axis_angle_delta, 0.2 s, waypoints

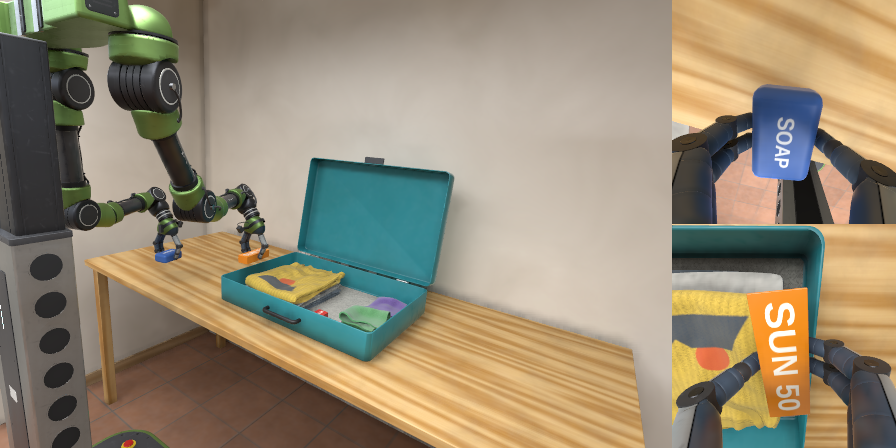R 586 -58 162, 0 0 -100, -9 100 0, 39, tips 0 -28 145, 12 28 146, -12 28 146. L 428 272 121, 0 1 -100, 22 -98 -1, 54, tips 0 36 145, 12 -36 146, -12 -36 146. Base. Camera -434 -1111 636, 81 54 -23, 56 -82 6

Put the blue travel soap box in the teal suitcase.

right position: 0.0 0.0 0.0; gripper: 2.5; thumb: 0.0 1.9 -0.6; index: 0.0 -1.7 -0.5; middle: 0.0 -1.6 -0.4
left position: 2.0 -3.2 2.4; rotation: -0.34 0.02 0.94 1.6; gripper: 3.9; thumb: 0.0 -2.0 -0.5; index: 0.0 1.7 -0.3; middle: 0.0 1.7 -0.3
